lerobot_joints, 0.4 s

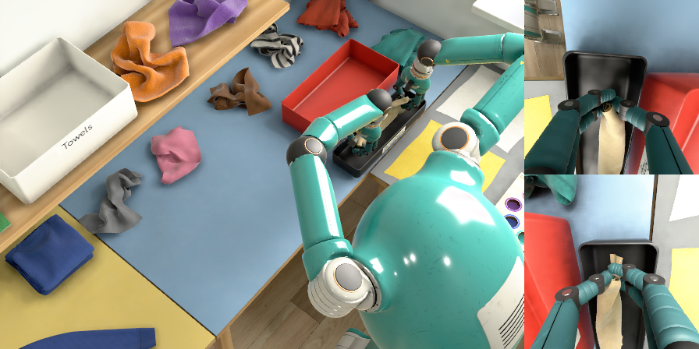R joints 108 127 -103 122 -87 54 19, 371 -496 48, 20 1 -98, -98 2 -20, 0, tips 0 -6 144, 12 4 145, -12 8 146. L joints 134 -6 -90 65 -87 76 99, 380 -266 48, 20 -1 -98, 98 -1 20, 0, tips 0 6 143, 12 -3 144, -12 -8 146. Torso joints 364. Base. Camera -223 768 1614, 39 -41 -82, -76 -65 -4
{"right_j1.pos": 107.9, "right_j2.pos": 126.5, "right_j3.pos": -103.4, "right_j4.pos": 122.1, "right_j5.pos": -87.5, "right_j6.pos": 53.5, "right_j7.pos": 18.9, "right_grip.pos": 0, "right_thumb_x.pos": 0.0, "right_thumb_y.pos": -6.0, "right_thumb_z.pos": 144.0, "right_index_x.pos": 11.5, "right_index_y.pos": 3.5, "right_index_z.pos": 144.5, "right_middle_x.pos": -11.5, "right_middle_y.pos": 7.9, "right_middle_z.pos": 146.2, "left_j1.pos": 133.8, "left_j2.pos": -6.3, "left_j3.pos": -90.4, "left_j4.pos": 64.9, "left_j5.pos": -86.8, "left_j6.pos": 76.2, "left_j7.pos": 99.2, "left_grip.pos": 0, "left_thumb_x.pos": 0.0, "left_thumb_y.pos": 6.2, "left_thumb_z.pos": 143.2, "left_index_x.pos": 11.5, "left_index_y.pos": -2.9, "left_index_z.pos": 143.7, "left_middle_x.pos": -11.5, "left_middle_y.pos": -8.5, "left_middle_z.pos": 145.7, "t1.pos": 363.6, "forward.pos": 0.0, "left.pos": 0.0, "turn_left.pos": 0.0}

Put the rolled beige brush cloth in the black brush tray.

{"right_j1.pos": 107.4, "right_j2.pos": 123.8, "right_j3.pos": -102.0, "right_j4.pos": 120.0, "right_j5.pos": -85.0, "right_j6.pos": 58.9, "right_j7.pos": 18.6, "right_grip.pos": 0, "right_thumb_x.pos": 0.0, "right_thumb_y.pos": 0.5, "right_thumb_z.pos": 140.6, "right_index_x.pos": 11.5, "right_index_y.pos": 0.1, "right_index_z.pos": 142.9, "right_middle_x.pos": -11.5, "right_middle_y.pos": 0.0, "right_middle_z.pos": 143.1, "left_j1.pos": 131.7, "left_j2.pos": -6.1, "left_j3.pos": -88.6, "left_j4.pos": 62.3, "left_j5.pos": -83.7, "left_j6.pos": 77.2, "left_j7.pos": 95.2, "left_grip.pos": 0, "left_thumb_x.pos": 0.0, "left_thumb_y.pos": 0.3, "left_thumb_z.pos": 140.3, "left_index_x.pos": 11.5, "left_index_y.pos": -1.7, "left_index_z.pos": 143.2, "left_middle_x.pos": -11.5, "left_middle_y.pos": -1.6, "left_middle_z.pos": 142.9, "t1.pos": 363.6, "forward.pos": 0.0, "left.pos": 0.0, "turn_left.pos": 0.0}
